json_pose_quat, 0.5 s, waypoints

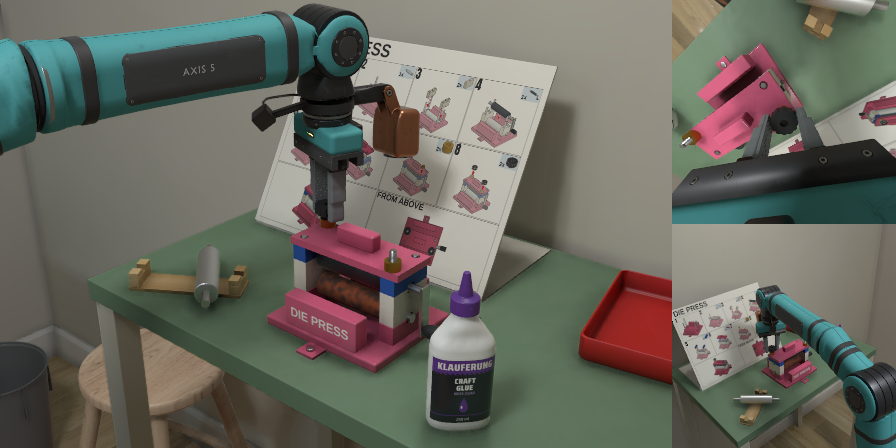R 651 -311 143, 0 0 -100, 59 81 0, 34. Camera -274 -767 578, 82 40 -41, 43 -90 -1
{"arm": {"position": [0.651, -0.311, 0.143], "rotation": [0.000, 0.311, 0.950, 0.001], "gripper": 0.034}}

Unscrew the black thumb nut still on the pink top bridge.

{"arm": {"position": [0.651, -0.310, 0.143], "rotation": [0.000, -0.319, 0.948, 0.001], "gripper": 0.026}}
